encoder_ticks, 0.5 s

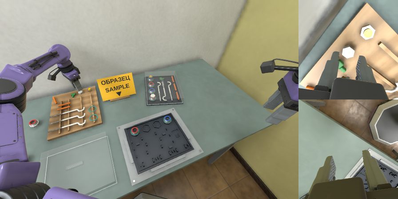R joints 151 60 49 108 80 119 -80, 441 -299 1110, 0 0 -100, -98 20 0, 50. L joints 108 50 46 44 -32 -93 -11, 586 554 913, 0 0 -100, -43 -90 0, 33. Torso joints 719. Base. Camera 127 17 1433, 65 15 -74, 22 -98 0
3766,2731,2604,3275,2954,3397,1140,50,3273,2615,2570,2553,1685,989,1925,33,719,0,0,2048

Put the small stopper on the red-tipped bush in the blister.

3767,2732,2603,3275,2954,3397,1140,50,3226,2608,2566,2541,1682,1044,1895,33,719,0,0,2048
